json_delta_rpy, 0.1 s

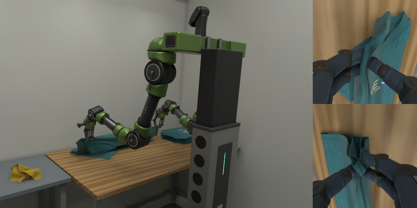R 650 -312 932, 25 2 -97, -96 -8 -25, 0, tips 0 -11 144, 12 3 146, -12 4 146. L 650 300 931, 25 -2 -97, 96 -9 26, 1, tips 0 11 145, 12 -7 147, -12 -7 146. Base. Camera -837 1094 1449, 72 -67 -16, -67 -74 5

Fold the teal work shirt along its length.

{"right": {"position": {"x": -5.3, "y": 0.0, "z": -5.2}}, "left": {"position": {"x": -5.0, "y": 0.0, "z": -4.7}, "grip": 0.00}}
